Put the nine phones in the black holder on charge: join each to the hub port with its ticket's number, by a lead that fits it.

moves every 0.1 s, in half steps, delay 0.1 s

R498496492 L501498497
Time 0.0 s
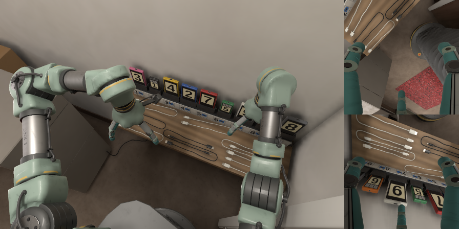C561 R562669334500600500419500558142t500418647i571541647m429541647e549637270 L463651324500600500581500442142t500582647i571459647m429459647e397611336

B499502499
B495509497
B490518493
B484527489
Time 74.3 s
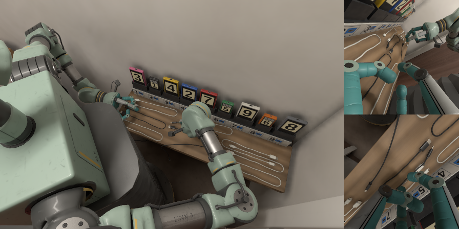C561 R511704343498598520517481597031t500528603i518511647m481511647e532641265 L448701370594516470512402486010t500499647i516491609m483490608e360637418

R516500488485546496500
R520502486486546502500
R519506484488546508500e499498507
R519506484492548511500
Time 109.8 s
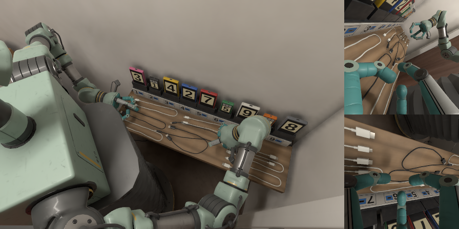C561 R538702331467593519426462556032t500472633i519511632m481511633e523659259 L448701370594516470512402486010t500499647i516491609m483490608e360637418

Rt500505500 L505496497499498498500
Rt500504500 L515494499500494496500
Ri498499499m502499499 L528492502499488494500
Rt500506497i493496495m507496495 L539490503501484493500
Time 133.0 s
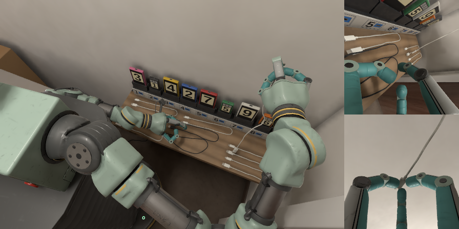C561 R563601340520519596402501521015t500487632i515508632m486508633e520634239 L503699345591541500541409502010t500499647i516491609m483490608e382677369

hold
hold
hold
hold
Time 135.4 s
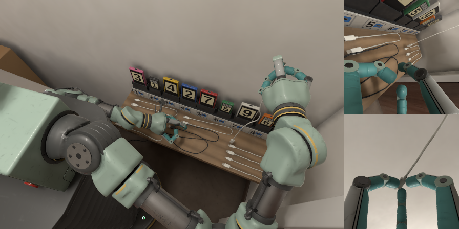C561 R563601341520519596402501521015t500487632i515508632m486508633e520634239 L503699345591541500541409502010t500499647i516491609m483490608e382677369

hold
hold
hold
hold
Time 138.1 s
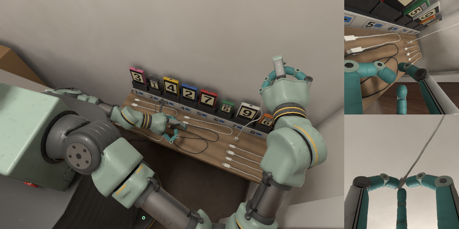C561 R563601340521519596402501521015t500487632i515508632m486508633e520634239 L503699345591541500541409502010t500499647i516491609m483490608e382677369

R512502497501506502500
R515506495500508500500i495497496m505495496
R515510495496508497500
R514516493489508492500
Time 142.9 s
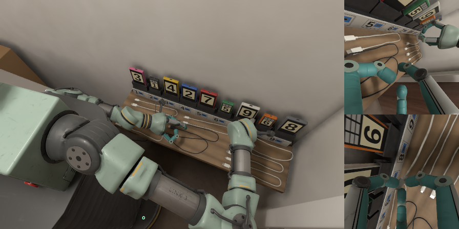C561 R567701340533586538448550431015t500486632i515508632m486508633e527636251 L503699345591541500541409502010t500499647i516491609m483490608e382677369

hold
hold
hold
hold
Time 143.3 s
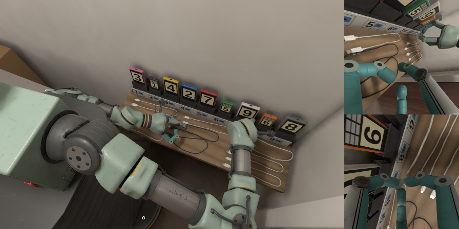C561 R567701340533586538448550431015t500486632i515508632m486508633e527636251 L503699345591541500541409502010t500499647i516491609m483490608e382677369

hold
hold
hold
R492504502502496499500
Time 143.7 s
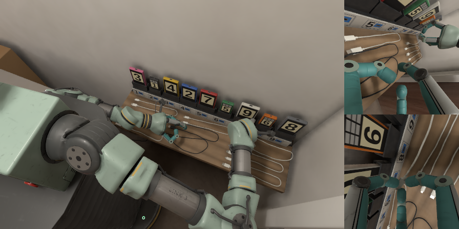C561 R567701340533586538448550431015t500486632i515508632m486508633e527636251 L503699345591541500541409502010t500499647i516491609m483490608e382677369

R487512504502492499500
R477528511503484501500
R468540516504476500500e494524505
R459554520505470502500e492530506
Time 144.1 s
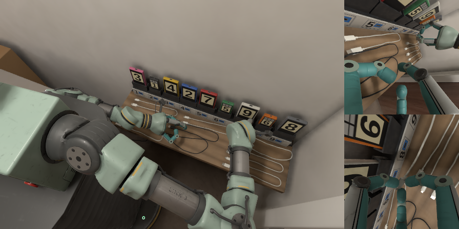C561 R564705341530586541453551428015t500486632i515508632m486508633e526638251 L502699345591541500541409502010t500499647i516491609m483490608e382677369

R455558522505466502500e491532509
R457556521505468502500t500505497i495499498m504495497
R462552518503472501500
R469542515501480502500
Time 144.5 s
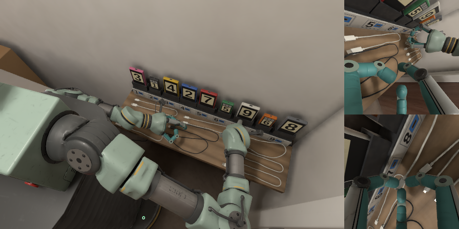C561 R558714345522585548466552422015t500486632i514508632m486508633e525642253 L503699345591541500541409502010t500499647i516491609m483490608e382677369

R477532511498488501500
R483524506496494502500
R487520504496496502500
R487518502496498502500i496497497
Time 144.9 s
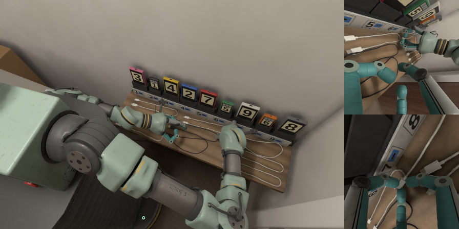C561 R555720347518586548470551419015t500486632i514509632m486508633e525645255 L503699345591541500541409502010t500499647i516491609m483490608e382677369

R488514503496498502500
R491512500
R494506501
R496502500498500501500
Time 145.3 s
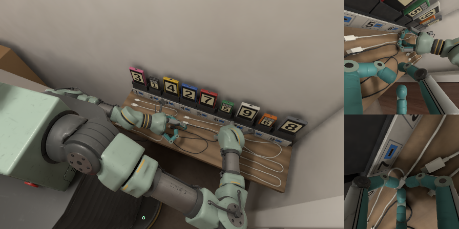C561 R554722347517587546470549418015t500486632i514508632m486508633e525646256 L503699345591541500541409502010t500499647i516491609m483490608e382677369

hold
Rt500504498i495497497m507497496
hold
hold
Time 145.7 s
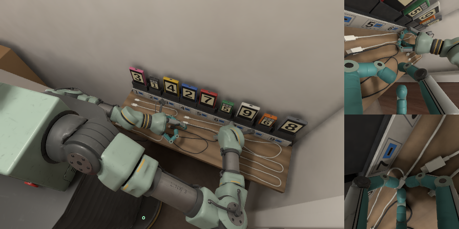C561 R553723347517587546470549418015t500486633i515508632m486508633e525646257 L503699345591541500541409502010t500499647i516491609m483490608e382677369

Rt500503498i495498497m505497496
Rt500499499i498500499m502499498
Rt500495500i501501500m498501499
Rt500494500i503502500m497502500
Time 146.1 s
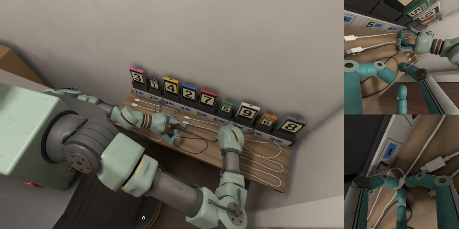C561 R553723347517587546470549418015t500485632i514508632m486508632e525646257 L503699345591541500541409502010t500499647i516491609m483490608e382677369

Rm496503500
hold
Rm499501500
hold
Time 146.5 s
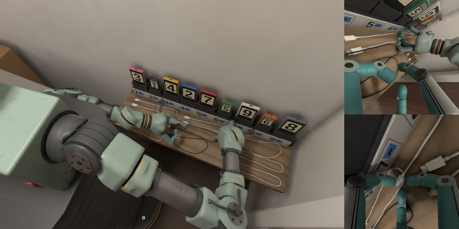C561 R553723347517587546470549418024t500480632i517510633m483510632e525646257 L503699345591541500541409502010t500499647i516491609m483490608e382677369

hold
hold
R496494497
R496490497
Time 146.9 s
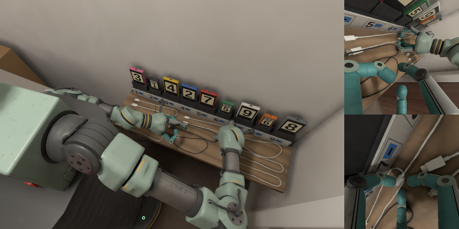C561 R553723347517587546470549418024t500480632i517510633m483510632e525646257 L503699345591541500541409502010t500499647i516491609m483490608e382677369

R496484495
R494476492500498500500
R489462487e506474486
R486450485
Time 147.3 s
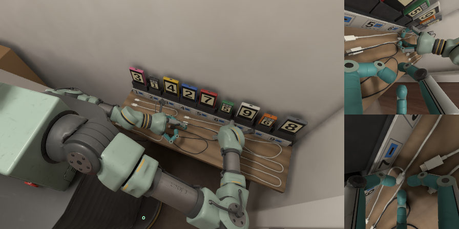C561 R553720346516587546470549418024t500480632i517510633m483510632e526643255 L503699345591541500541409502010t500499647i516491609m483490608e382677369

R483440479
R482438476
R482444477
R485458483
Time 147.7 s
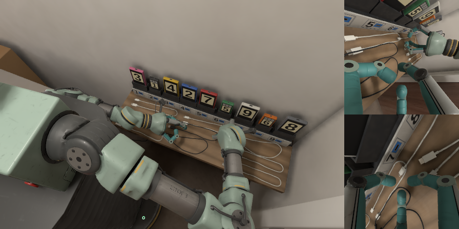C561 R550711343516587546470549418024t500480632i518510633m483510632e526637251 L502699345591541500540409502010t500499647i516491609m483490608e382677369

R490474489
hold
hold
hold
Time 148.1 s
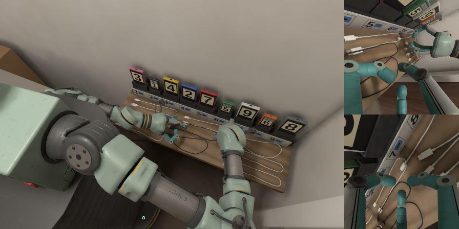C561 R550708342516587546470549418024t500480632i518510633m483510632e526635249 L503699345591541500541409502010t500499647i516491609m483490608e382677369

hold
Rt500478508i502502506m499500506
Ri517510507m483509507
Rt500482506i517510507m482510507
Rt500493502i517510505m482510505
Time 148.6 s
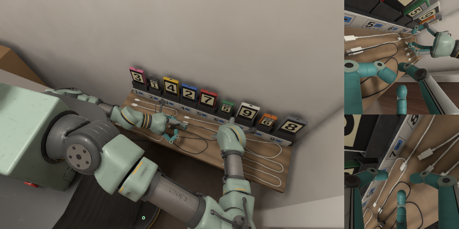C561 R550708342516587546470549418056t500459640i529517640m471516639e526635249 L503699345591541500541409502010t500499647i516491609m483490608e382677369

Ri511506504m489507504
Ri509505504m492505504
Ri507504503m493504503
Rt500495503i507504503m493504503
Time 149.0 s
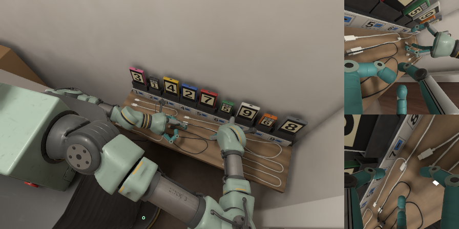C561 R550708342516587546470549418077t500457642i542524645m459524644e526635249 L503699345591541500541409502010t500499647i516491609m483490608e382677369

Rt500489505m494503502
Rt500490504
hold
hold
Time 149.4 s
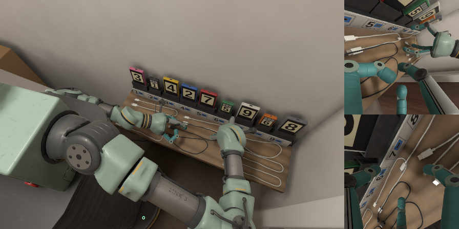C561 R550708342516587546470549418092t500446646i547527647m453527646e526635249 L503699345591541500541409502010t500499647i516491609m483490608e382677369

hold
Rt500511500
Rt500523501
Rt500520503
Rt500530494
Rt500536482
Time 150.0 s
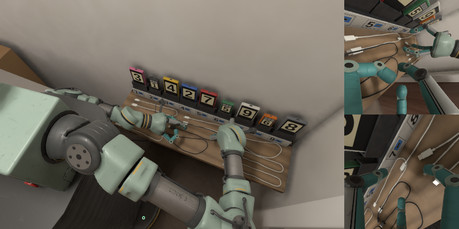C561 R550708342516587546470549418078t500467648i547527647m453527646e526635249 L503699345591541500541409502010t500499647i516491609m483490608e382677369

Rt500535479
Rt500527481
Rt500520484
Rt500518485
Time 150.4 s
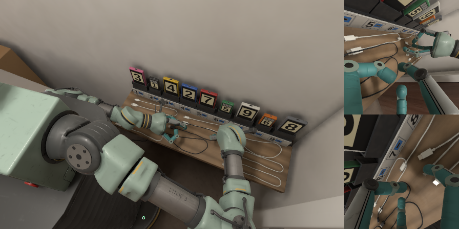C561 R550708342516587546470549418062t500509625i547527647m453527646e526635249 L503699345591541500541409502010t500499647i516491609m483490608e382677369

Rt500516484
Rt500510484
hold
Rt500501493
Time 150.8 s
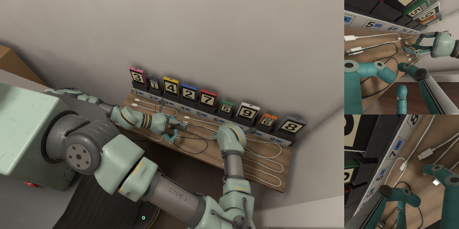C561 R550708342516587546470549418074t500528605i547527647m453527646e526635249 L503699345591541500541409502010t500499647i516491609m483490608e382677369

Rt500500496
Ri483490500m517490500
Ri485491502m515492502
Ri485491501m515492501
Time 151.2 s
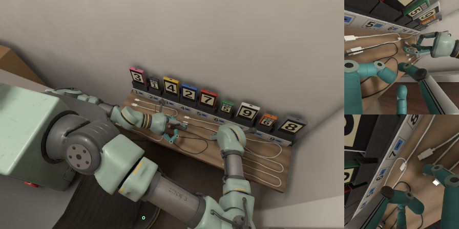C561 R550708342516587546470549418063t500528600i539523647m460523647e526635249 L503699345591541500541409502010t500499647i516491609m483490608e382677369

Ri486492500m514492500
Rt500500501i485492499m515491499
hold
Rt500500502
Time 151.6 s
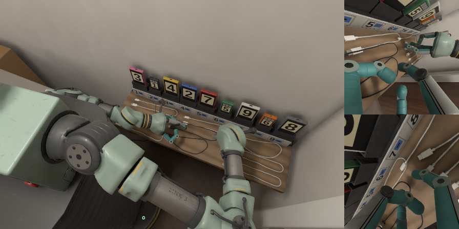C561 R550708342516587546470549418037t500528600i522513648m478513647e526635249 L503699345591541500541409502010t500499647i516491609m483490608e382677369

hold
Rt500500502
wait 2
R499496498500502500500
R510496497500508500500e500506504
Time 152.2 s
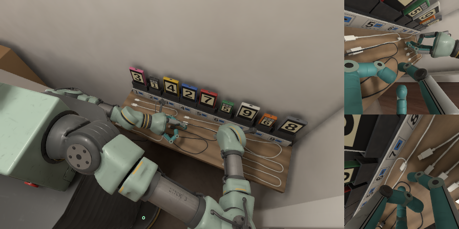C561 R550708342516587546470549418031t500528603i518511647m482510647e526635249 L503699345591541500541409502010t500499647i516491609m483490608e382677369

R530494494499518503500e499512507
R554492487498532505500e498518510
R579490480498548510500e498524514
R598488473498564514500e497534521
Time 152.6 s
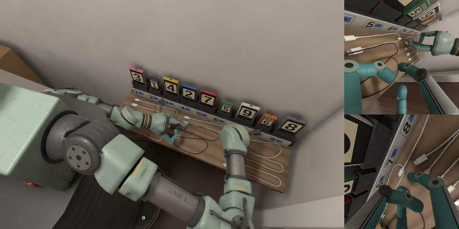C561 R557707340521588542457547423031t500528603i518511647m482510647e526637250 L502699345591541500541409502010t500499647i516491609m483490608e382677369

R611488462499578521500e498538528
R612490452501590526500e497544535
R605494445503598534500e499548543
R589498441505604542500e498550552
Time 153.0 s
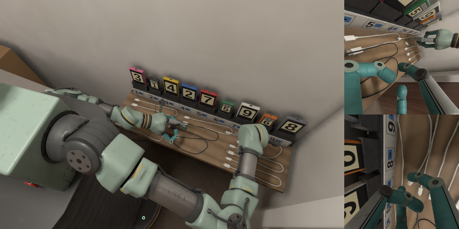C561 R576707333525591531421538452031t500528603i518511647m482510647e525644254 L503699345591541500541409502010t500499647i516491609m483490608e382677369

R568506443506608548500e498552561
R545512450507606556500e500550569
R519518462509602560500e501546575
R495524476510594566500e501542580
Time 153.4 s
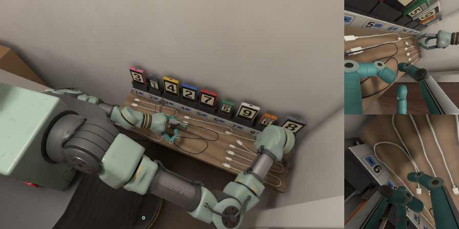C561 R585709325513596523401511508031t500528603i518511647m482510647e525652264 L503699345591541500541409502010t500499647i516491609m483490608e382677369

R476524492508584567500e502534581
R462524505508572567500e502528583
R453522518506560564500e503522581
R450516526505548557500e504514573
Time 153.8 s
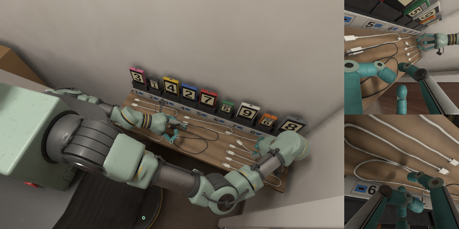C561 R580713325487595528416475549031t500528603i518511647m482510647e525657276 L503699345591541500541409502010t500499647i516491609m483490608e382677369

R450510531505536551500e505508566
R456504528504528540500e505506556
R464502522504518531500e504500545
R476498514501512520500e503498530
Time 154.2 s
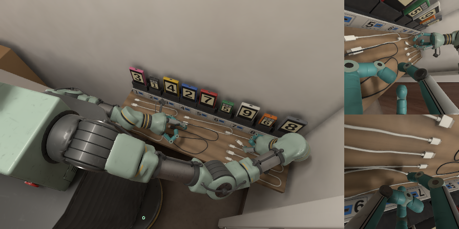C561 R573715330469589534436454561031t500528603i518511647m482510647e525659285 L503699345591541500541409502010t500499647i516491609m483490608e382677369

hold
hold
hold
hold
R496496500
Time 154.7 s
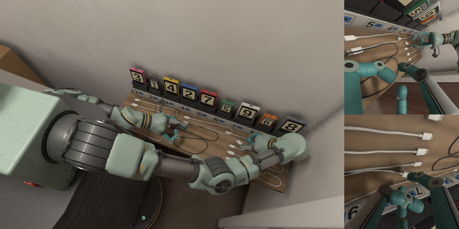C561 R572715331466588535439452563031t500528603i518511647m482510647e525659286 L503699345591541500541409502010t500499647i516491609m483490608e382677369

R495496503 L496496500 B500500499
R494496505502498499500 L493496503 B500499498
R491496509 L490498507500498500500 B500498496
R489496514 L489498510 B500498495
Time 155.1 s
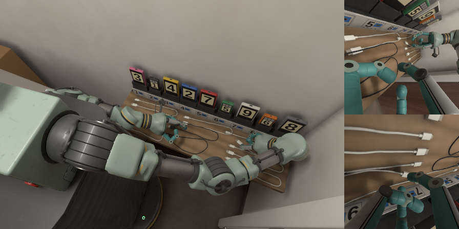C561 R572715330466587535439451563031t500528603i518511647m482510647e525659286 L502699345591541500541409502010t500499647i516491609m483490608e382677369

R487496519500496500500 L486498511500496500500 B500497493
R484496526 L483496515500496500500 B500496492
R482496531500494500500 L480496519500494500500 B500496490
R480496536500494500500 L479498521500494500500 B500496489
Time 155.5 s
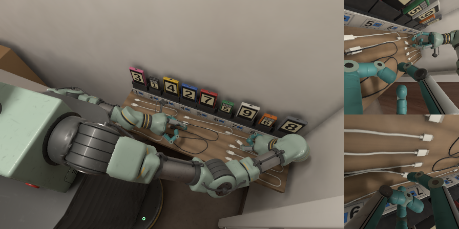C561 R572715330466587535439451563031t500528603i518511647m482510647e525660284 L503699344591541500541409502010t500499647i516491609m483490608e383678370

R475496541500494500500 L475498526500494500500 B500495488
R473494544500494500500 L471498527500494500500 B500494487
R472496549500492500500 L470496530500492500500 B500493485
R472496553500492500500 L467498534502492499500 B500493484
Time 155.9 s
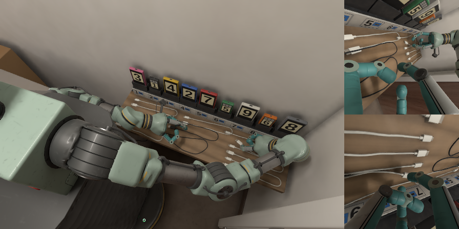C561 R572715329466587535440452563031t500528603i518511647m482510647e526662282 L503699344591541499541409502010t500499647i516491609m483490608e384678371

R470496557500492500500 L466498534502490499500 B500493483
R465496561502490499500 L463498538500490500500 B500493482
R462496565502490499500 L459496540499490498500 B500492481
R462494569502490499500 L458496542500490500500 B500491480
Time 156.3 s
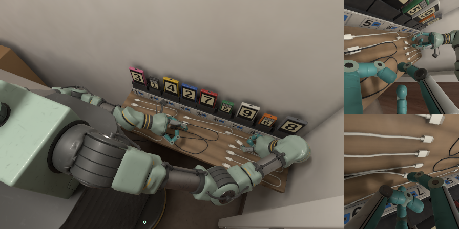C561 R572715329467587535440452563031t500528603i518511647m482510647e527663279 L503699344591541500541409501010t500499647i516491609m483490608e385680373

R461496572500490500500 L456498543500490500500 B500491479
R460496575500488500500e491510555 L456498546500488500500e453510509 B500491478
R460496577500488500500e491510560 L455498549500488500500e451510508 B500490477
R457496581500488500500e489510561 L451496550500488500500 B500490477
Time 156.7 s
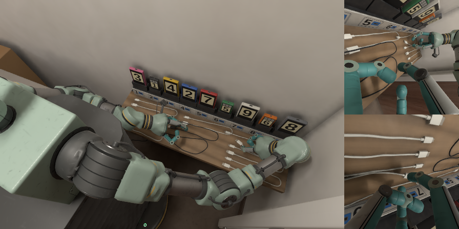C561 R572715329467587535440451563031t500528603i518511647m482510647e529665276 L504699344591541499541409501010t500499647i516491609m483490608e386681374

R457496581500488500500e491508560 L451496550500488500500 B500490477
R456496583500488500500 L449498551500488500500 B500490476
R454496584500486500500 L450498553502486499500 B500489475
R455496586500486500500 L450496553502486499500 B500489475
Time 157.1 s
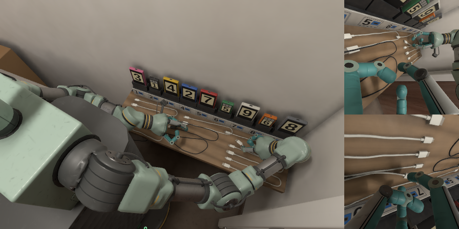C561 R572715328467588535440452564031t500528603i518511647m482510647e530667274 L504699344591541499541409501010t500499647i516491609m483490608e388682376

R455494586502486499500 L447498552500486500500 B500489475
R453494587502488499500 L448496554499486498500 B500490475
R453494587502488499500 L446496555499486498500 B500490475
R452496590500488500500 L446498555500486500500 B500489475
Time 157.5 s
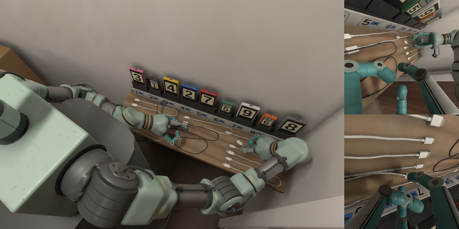C561 R573715328467587536440451563031t500528603i518511647m482510647e531668272 L504699343591540499541409501010t500499647i516491609m483490608e389683378

R454496589500486500500e488498572 L446498555500488500500 B499489475
R455496586500486500500e487498575 L450498553500488500500 B499490475
R454496584500486500500 L450498553502488499500 B500490476
R454494584500488500500 L449496551500486500500 B500489476
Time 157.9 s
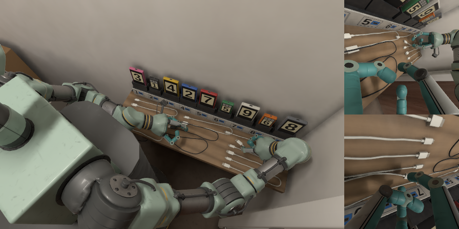C561 R572715328467587535440451563031t500528603i518511647m482510647e531668271 L504699343591541499541409501010t500499647i516491609m483490608e389682380

R456496583500488500500 L452498552500486500500 B500490477
R459496580500488500500 L453496549500488500500 B500490477
R458496578500488500500 L453498549500488500500 B500491478
R460494577502488499500 L455498549500488500500 B500491478
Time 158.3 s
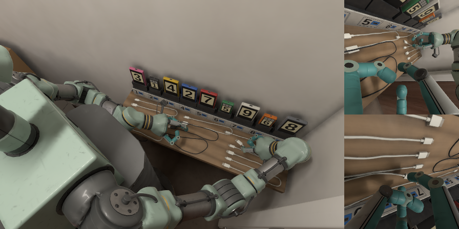C561 R572715328466587535440451563031t500528603i518511647m482510647e532667270 L504699343591541499541409501010t500499647i516491609m483490608e390681381

R460496575500490500500 L456498546500488500500 B500491479
R463496571500490500500 L457498545501490497500 B500491480
R466496568500490500500 L460498541499490498500e450494506 B500492482
R468496562502490499500 L463496538500490500500 B500493482
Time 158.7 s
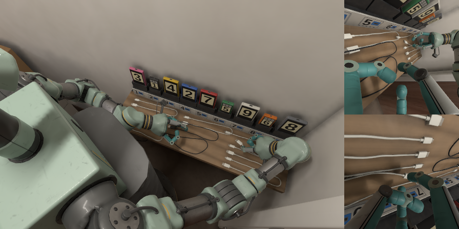C561 R572715328466587535440451563031t500528603i518511647m482510647e533666270 L504699344591540499540409501010t500499647i516491609m483490608e391679382

R467496560501492497500 L465498537500490500500 B500493483
R469496555499492498500 L466496536502492499500 B500493484
R472494551500492500500 L469498533500492500500 B500494486
R475496545500492500500 L472498529500492500500 B500495487
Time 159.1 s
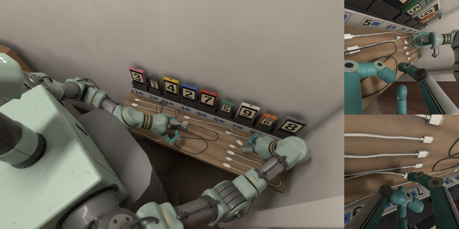C561 R572715329467587535440451563031t500528603i518511647m482510647e533665269 L503699344591541499541409501010t500499647i516491609m483490608e391678383

R476496543 L475498526 B500495488
R479496539500494500500 L476498523500494500500 B500495490
R481496534 L480498519 B500496491
R484496528500496500500 L484496517500496500500 B500497493
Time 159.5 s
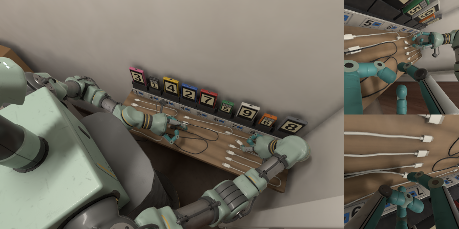C561 R572715329466587535440451563031t500528603i518511647m482510647e533663269 L503699344591541499541409502010t500499647i516491609m483490608e391677383

R485496520 L485498516502496499500 B500498494
R488496517 L488498512 B500498495
R490496511500498500500 L490498507
R495496507 B500499498
